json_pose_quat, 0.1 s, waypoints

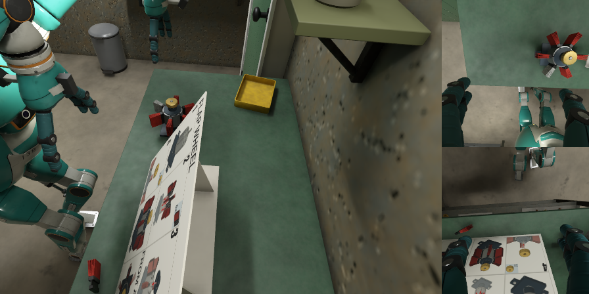R 411 -156 219, 0 0 -100, 0 100 0, 126, tips 0 -75 146, 12 74 147, -12 74 147. L 501 215 212, 0 0 -100, 0 -100 0, 126, tips 0 75 145, 12 -74 147, -12 -74 147. Base. Camera 693 -473 591, 1 64 -77, 100 6 6
{"right": {"position": [0.411, -0.156, 0.219], "rotation": [0.000, 0.000, 1.000, 0.000], "gripper": 0.126, "thumb": [0.000, -0.075, 0.146], "index": [0.012, 0.074, 0.147], "middle": [-0.012, 0.074, 0.147]}, "left": {"position": [0.501, 0.215, 0.212], "rotation": [0.001, 1.000, 0.000, 0.000], "gripper": 0.126, "thumb": [0.000, 0.075, 0.145], "index": [0.012, -0.074, 0.147], "middle": [-0.012, -0.074, 0.147]}, "base": [0.000, 0.000, 0.000]}

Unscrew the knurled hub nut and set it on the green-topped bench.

{"right": {"position": [0.410, -0.157, 0.219]}, "base": [0.047, 0.005, -0.041]}
